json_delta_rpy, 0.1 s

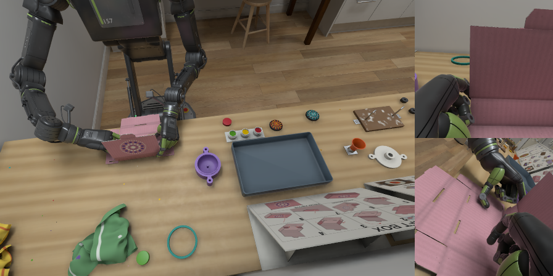R 479 -96 19, 2 20 -98, 6 98 20, 39, tips 16 9 114, 15 82 113, 6 44 74, -10 40 66, -22 39 60. L 512 61 23, 43 -60 -67, -90 -30 -30, 46, tips 13 -4 116, 15 -87 121, 6 -44 74, -10 -40 66, -21 -39 59. Base. Camera 920 207 749, -51 7 -86, 14 99 0

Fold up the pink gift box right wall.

{"right": {"position": {"x": 0.2, "y": 2.3, "z": 4.1}, "grip": 0.25, "thumb": {"thumb_x": -0.5, "thumb_y": 1.4, "thumb_z": -1.4}}, "left": {"grip": 0.52}}
